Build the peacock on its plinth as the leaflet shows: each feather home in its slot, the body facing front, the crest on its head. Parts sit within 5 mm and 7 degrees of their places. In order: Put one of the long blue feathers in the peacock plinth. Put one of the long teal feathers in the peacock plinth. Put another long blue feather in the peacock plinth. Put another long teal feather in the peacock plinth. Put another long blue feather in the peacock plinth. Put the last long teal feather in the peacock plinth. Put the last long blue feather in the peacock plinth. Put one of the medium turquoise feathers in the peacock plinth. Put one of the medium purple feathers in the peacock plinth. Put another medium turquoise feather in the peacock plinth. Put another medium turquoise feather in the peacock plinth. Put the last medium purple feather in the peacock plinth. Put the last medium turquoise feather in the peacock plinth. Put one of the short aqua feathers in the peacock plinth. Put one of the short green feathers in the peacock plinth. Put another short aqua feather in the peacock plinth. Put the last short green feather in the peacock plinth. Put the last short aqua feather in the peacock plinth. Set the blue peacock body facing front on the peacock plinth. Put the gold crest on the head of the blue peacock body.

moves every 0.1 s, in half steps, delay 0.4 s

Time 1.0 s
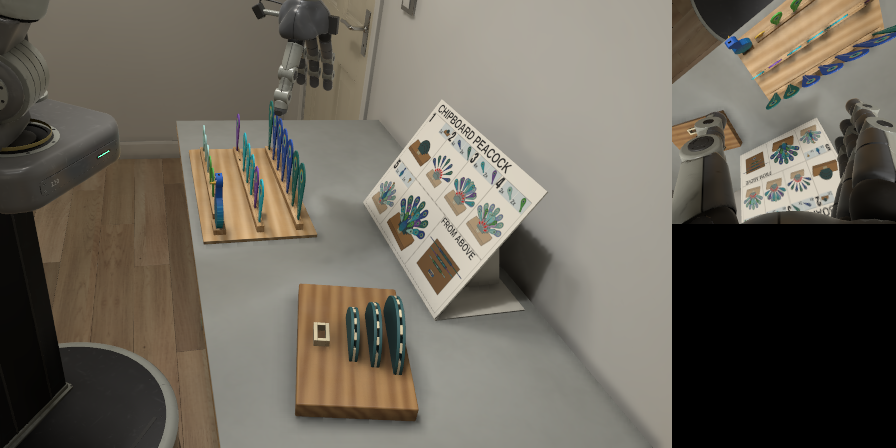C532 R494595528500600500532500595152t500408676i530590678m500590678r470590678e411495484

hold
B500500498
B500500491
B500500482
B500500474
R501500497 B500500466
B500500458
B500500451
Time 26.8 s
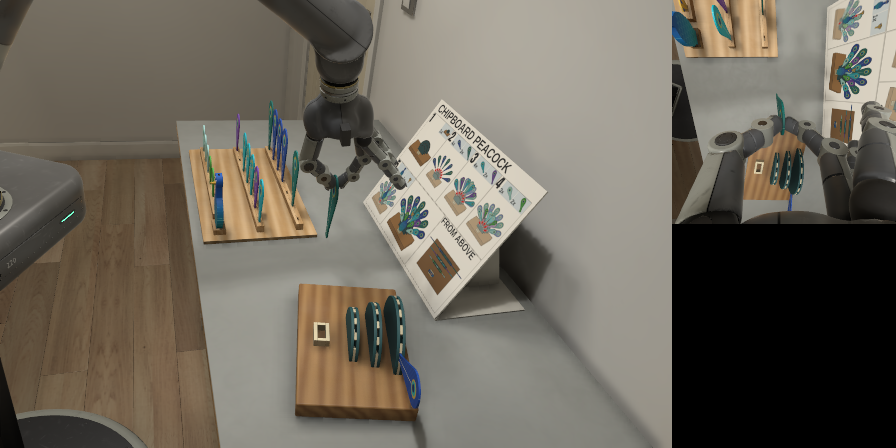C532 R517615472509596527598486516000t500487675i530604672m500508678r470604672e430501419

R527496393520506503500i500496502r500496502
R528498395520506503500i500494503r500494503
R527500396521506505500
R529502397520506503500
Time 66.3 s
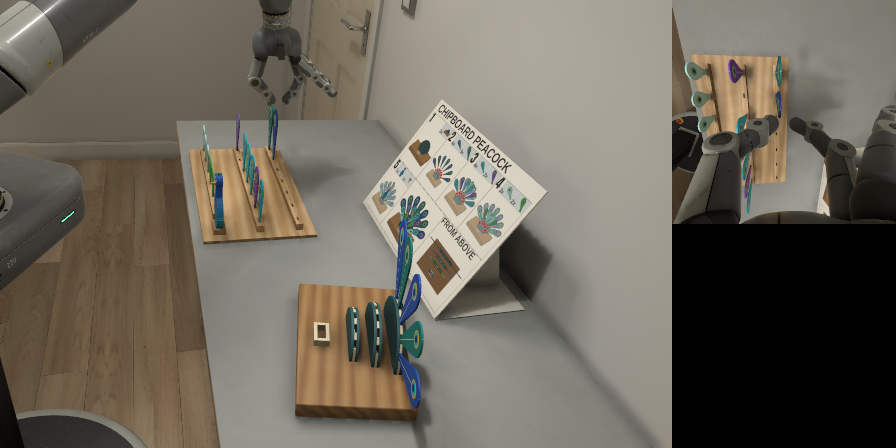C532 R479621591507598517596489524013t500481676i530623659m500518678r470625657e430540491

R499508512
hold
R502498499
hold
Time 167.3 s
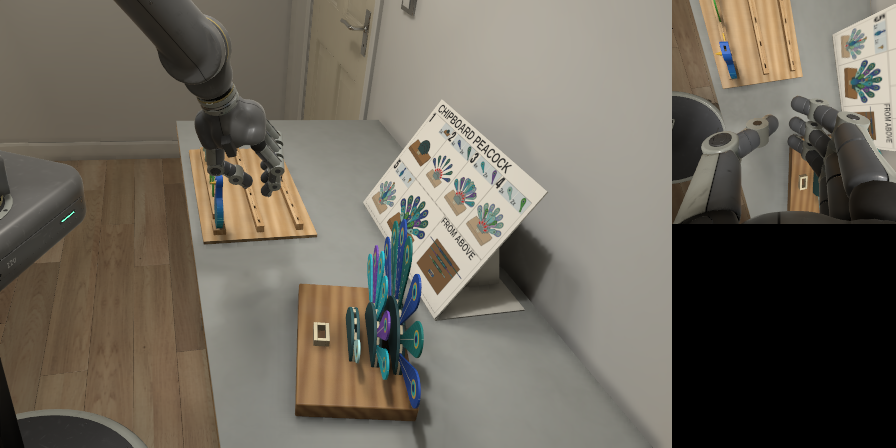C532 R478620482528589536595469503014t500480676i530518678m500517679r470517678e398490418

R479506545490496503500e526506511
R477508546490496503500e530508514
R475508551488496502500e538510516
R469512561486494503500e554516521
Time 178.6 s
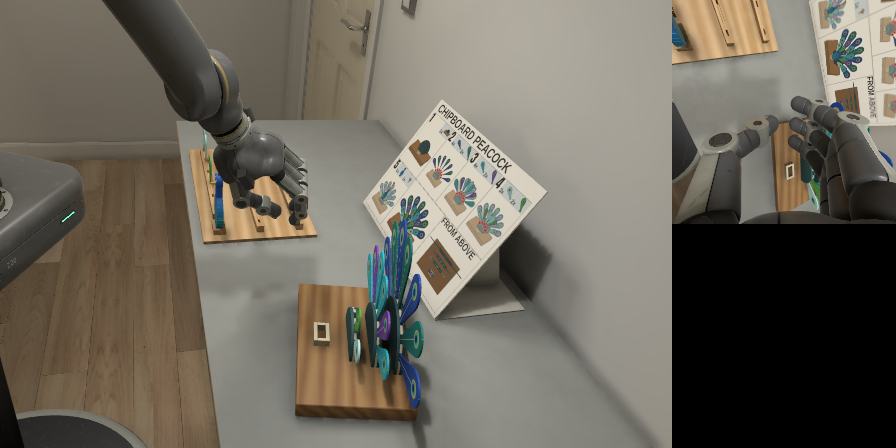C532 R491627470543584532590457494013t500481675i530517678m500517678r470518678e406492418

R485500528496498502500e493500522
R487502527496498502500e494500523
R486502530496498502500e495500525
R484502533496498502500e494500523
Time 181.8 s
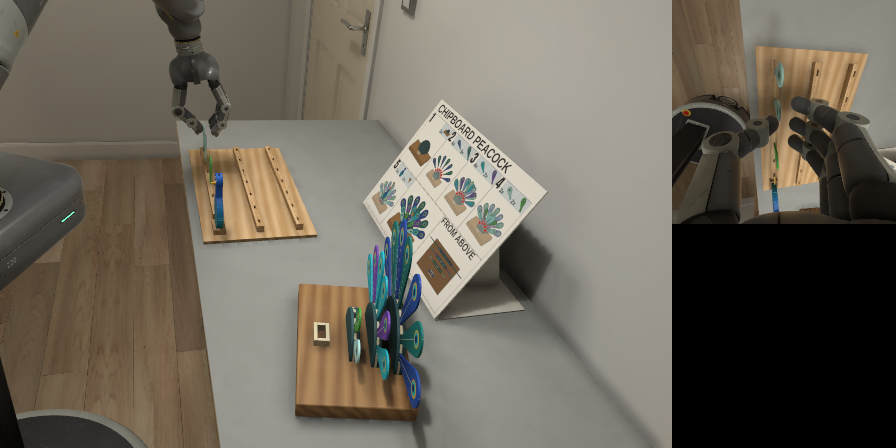C532 R439640577518598504595481526013t500481675i530517678m500517678r470518678e403523492

R500530500t500503500i500497500m500497500r500496500
R500518500t500504500i500496500m500496500r500495500
R499506498r500495500
R499502498t500504500i500496500m500496500r500495500
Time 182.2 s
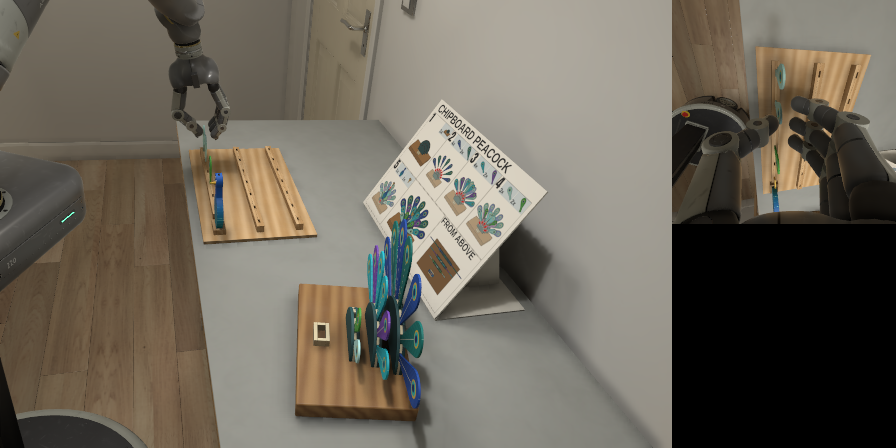C532 R439643577518598505595481526013t500481675i530517678m500517678r470518678e403525493

R500502500t500504500i500496500m500496500r500495500
Rt500504500i500496500m500496500r500495500
R500496500t500504500i500496500m500496500r500495500
R499482498t500499500i500496500m500501500r500497500
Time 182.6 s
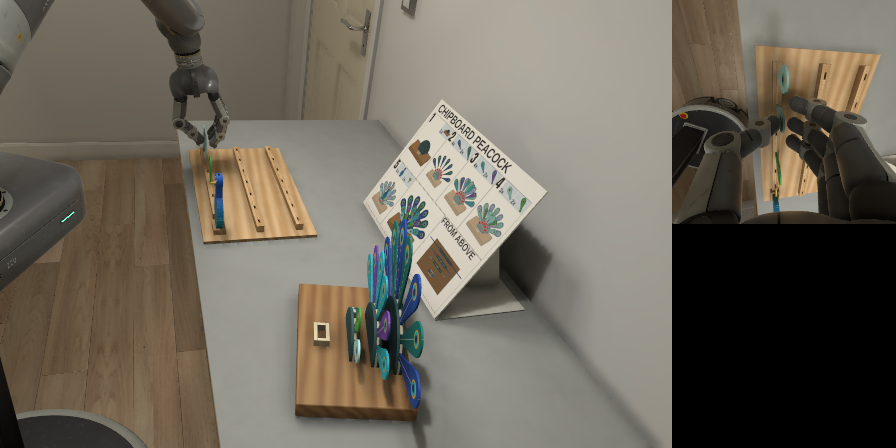C532 R439647577518598505595481526006t500484675i530514678m500514678r470513678e403526494

R501468497t500502499i500500499m500499499r500499499
R509460486t500506497i500499499m500497498r500498498
R516458471t500509496i500498498m500495498r500497498
R529464444500502500500i500498499
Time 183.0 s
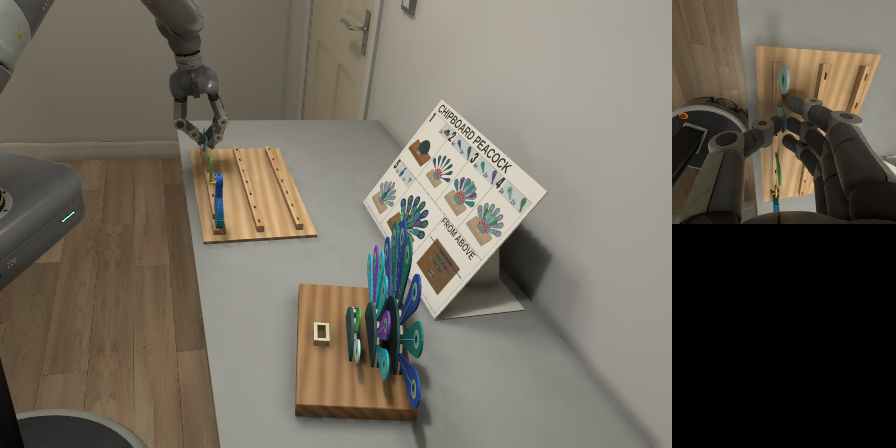C532 R439647577518598505595481526001t500487676i530509678m500511678r470508678e403525493

R542470421m500494498
R548476407501504497500i500499500
R552480405500504496500t500505498
R551484403498504496500
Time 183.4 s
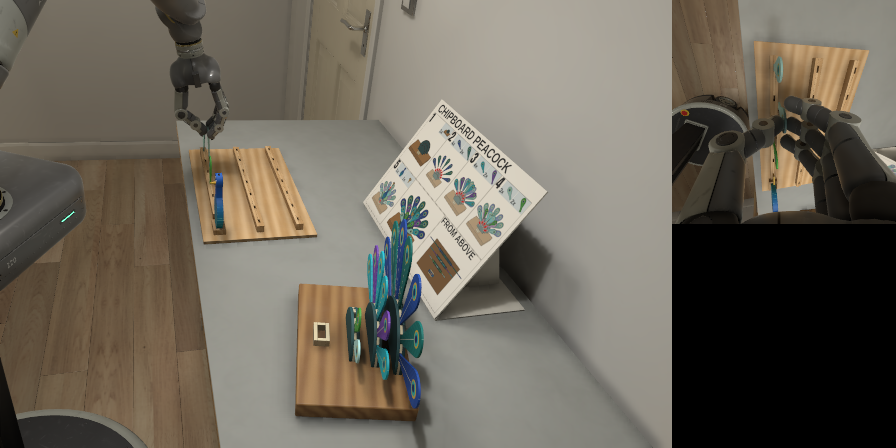C532 R441639574518598505595481526000t500489675i530508677m500511678r470506677e403520489

R552488405499504498500
R552488405500504496500
R551488403500506496500
R549488404498506496500
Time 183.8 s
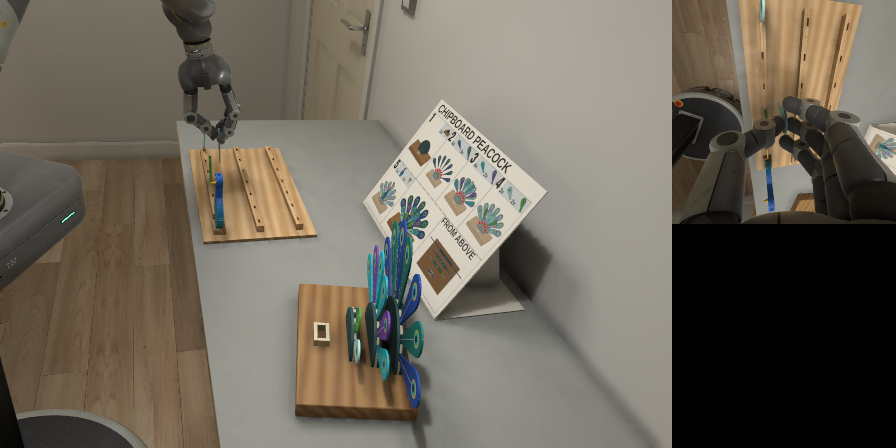C532 R452633552521598505595479524000t500490674i530506676m500511678r470504676e405508473

R552490405498506496500m500493498
R552490405500506496500
R551490403500506496500
R551492403500506496500t500506498
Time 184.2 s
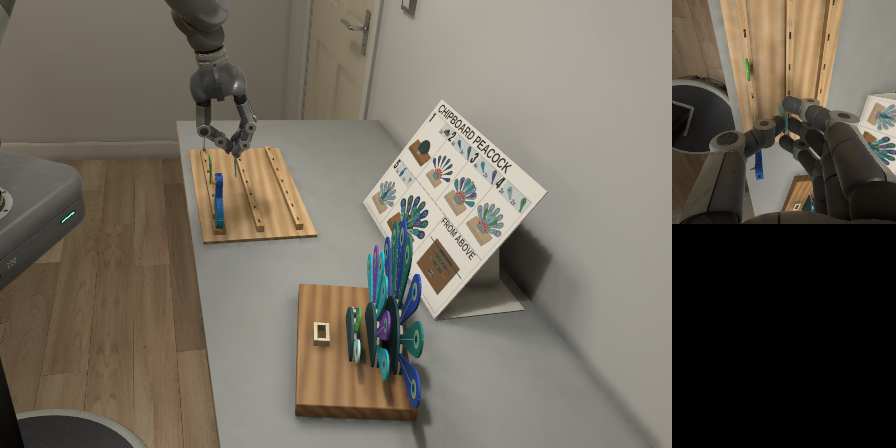C532 R464630531524597505595476520000t500489674i530506676m500511678r470504676e406501461

R550492406500506496500
R552492405500506496500i500499500r500499500
R552492405500506496500
R552492405499506494500m500492497
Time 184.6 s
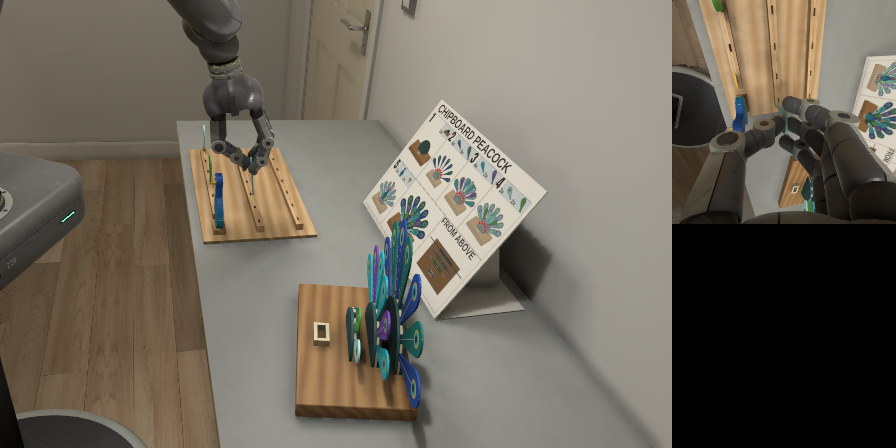C532 R475628510527596505595473516000t500489675i530506676m500511678r470504676e406497451

R552492405499506494500
R549494404500504496500
R551494403500504496500
R554494404500506496500
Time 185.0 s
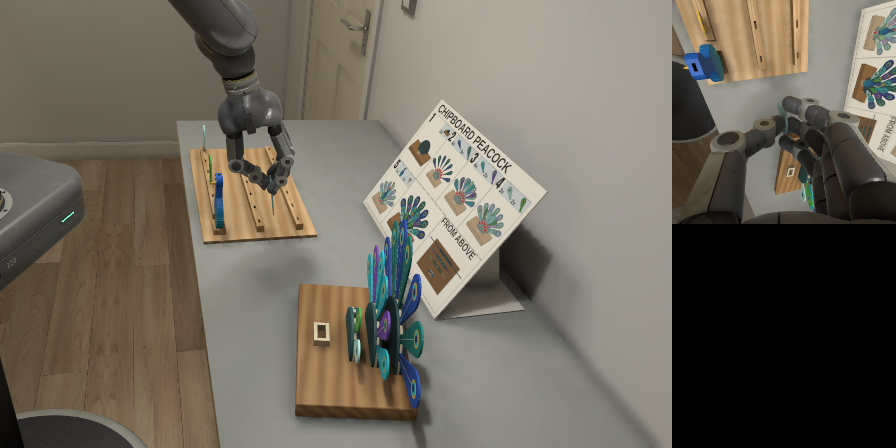C532 R487627488530595504594469512000t500490675i530506676m500511678r470503676e406494442

R552494405500506496500
R552494405500504496500
R552496405500504496500
R552498405500504496500
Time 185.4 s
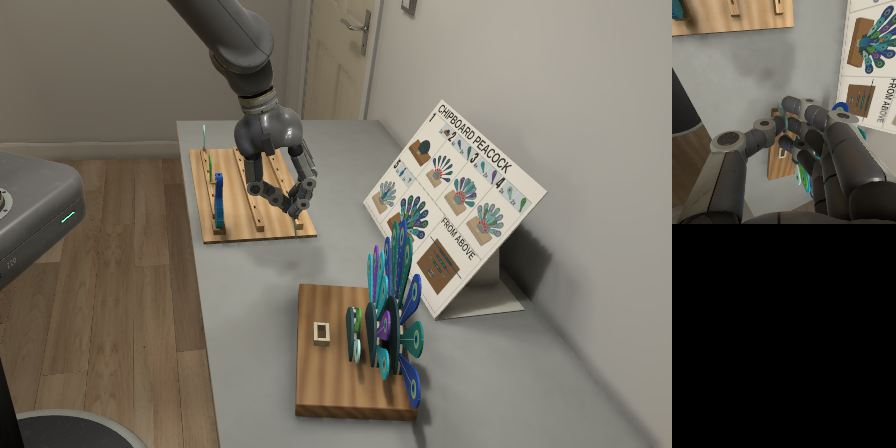C532 R498625467534594503594466508000t500490675i530505676m500511678r470503676e408494436

R551498408501504497500
R546502419499504498500
R537504433
R527508457
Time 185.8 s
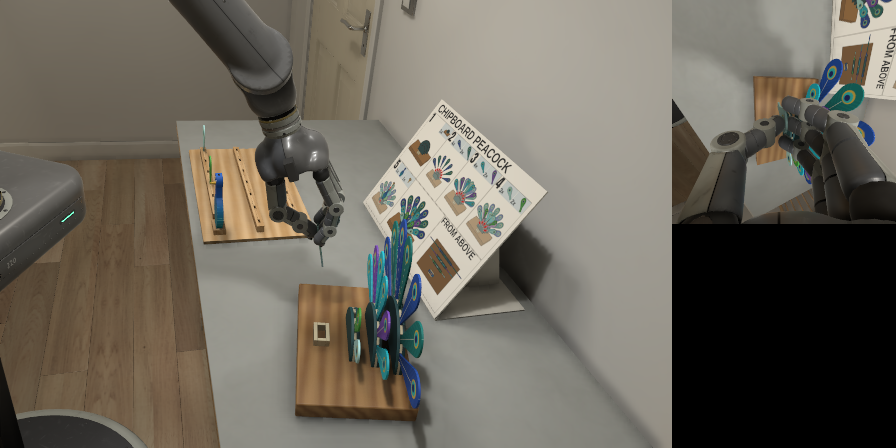C532 R510624446537593502593463505000t500490675i530505676m500511678r470503676e413494430

R516512474501500497500
R508508489
R503502496
hold
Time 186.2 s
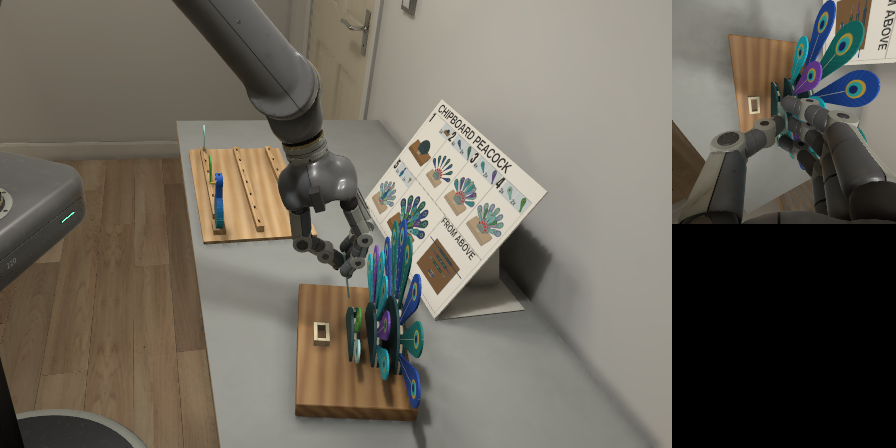C532 R519625429537593501593463503000t500490675i530505676m500511678r470503676e419496425

hold
R500502500
R498506501499502503500
R498510501
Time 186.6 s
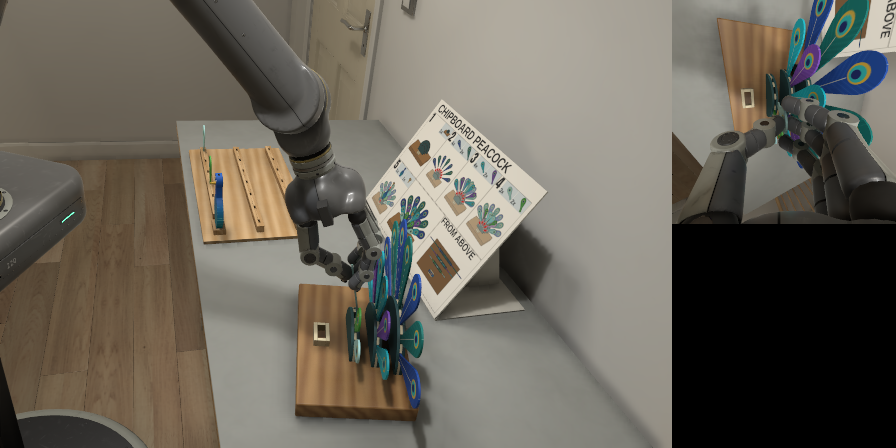C532 R521626427538592502592462503000t500490675i530505676m500511678r470503676e421497424

R500510500
R499510498
R498512501
R501512502
